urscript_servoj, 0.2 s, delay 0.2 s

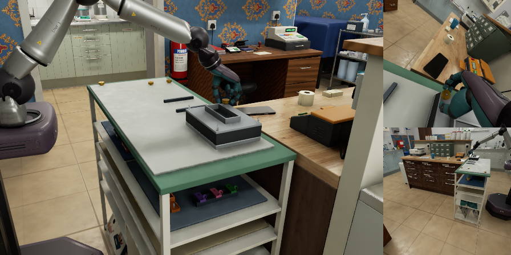R joints -4 41 -18 75 25 31 -20, 708 -65 938, -2 0 -100, 100 -7 -2, 31, tips 15 24 124, 24 70 125, 6 70 125, -10 40 65, -22 40 58. Torso joints 610. Base. Camera 235 -1030 1294, 32 86 -40, 94 -34 2
servoj([-0.0636, 0.7108, -0.3171, 1.3127, 0.4428, 0.5432, -0.3522])
rq_move(173)
set_thumb([0.015, 0.024, 0.124])
set_index([0.024, 0.070, 0.125])
set_middle([0.006, 0.070, 0.125])
set_ring([-0.010, 0.040, 0.065])
set_little([-0.022, 0.040, 0.058])
set_torso([0.610])
set_base([0.000, 0.000, 0.0000])

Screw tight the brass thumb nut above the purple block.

servoj([0.3461, 0.8914, 0.1620, 0.9611, 0.5178, 1.0504, -1.3189])
rq_move(172)
set_thumb([0.015, 0.024, 0.125])
set_index([0.023, 0.070, 0.126])
set_middle([0.006, 0.071, 0.124])
set_ring([-0.010, 0.040, 0.067])
set_base([0.000, 0.000, -0.0001])
